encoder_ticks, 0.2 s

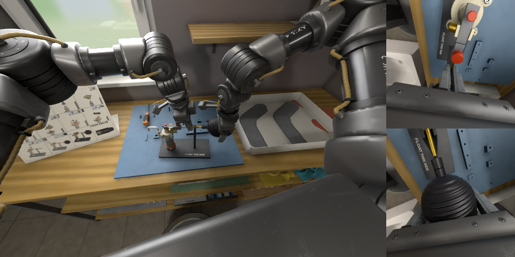R joints 122 30 -118 135 -68 2 -63, 429 -228 981, 17 -5 -98, 94 -29 17, 88. L joints 105 -5 -94 88 -70 18 81, 461 -105 1003, -7 -24 -97, 96 -28 0, 4. Torso joints 708. Base. Head -16 50. Camera 125 -22 1400, 62 -18 -76, -28 -96 0
3432,2393,702,3588,1277,2074,1334,88,3245,1995,975,3049,1250,2254,2964,4,708,0,0,2048,1865,2612

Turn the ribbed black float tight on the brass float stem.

3427,2404,705,3560,1285,2119,1301,84,3243,1997,976,3050,1252,2255,2961,0,708,0,0,2048,1866,2612
